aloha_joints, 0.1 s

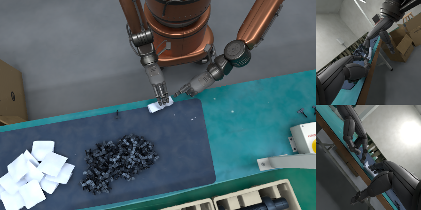R joints 4 63 -13 102 -16 -49 -5, 604 -181 -3, 42 6 -90, 89 13 43, 81, tips 13 -11 103, 18 88 105, 4 90 105, -10 91 102. L joints 20 95 53 57 -30 25 -58, 615 -93 -7, 0 -41 -91, -53 77 -35, 0, tips 28 -65 79, 24 -90 103, 4 -34 54, -8 -31 49. Torso joints 69. Camera 868 -199 707, -29 -1 -96, 17 98 -6
[0.348, 1.665, 0.932, 0.999, -0.521, 0.441, -1.007, 0.00, 0.028, -0.065, 0.079, 0.024, -0.090, 0.103, 0.004, -0.034, 0.054, -0.008, -0.031, 0.049, 0.075, 1.108, -0.228, 1.784, -0.275, -0.858, -0.096, 1.00, 0.013, -0.011, 0.103, 0.018, 0.088, 0.105, 0.004, 0.090, 0.105, -0.010, 0.091, 0.102, 0.069]

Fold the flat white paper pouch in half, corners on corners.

[0.343, 1.663, 0.931, 0.997, -0.519, 0.442, -1.002, 0.00, 0.027, -0.066, 0.079, 0.024, -0.092, 0.102, 0.004, -0.034, 0.054, -0.008, -0.031, 0.050, 0.076, 1.109, -0.228, 1.782, -0.274, -0.853, -0.095, 1.00, 0.013, -0.011, 0.104, 0.018, 0.089, 0.105, 0.004, 0.088, 0.105, -0.010, 0.091, 0.102, 0.069]
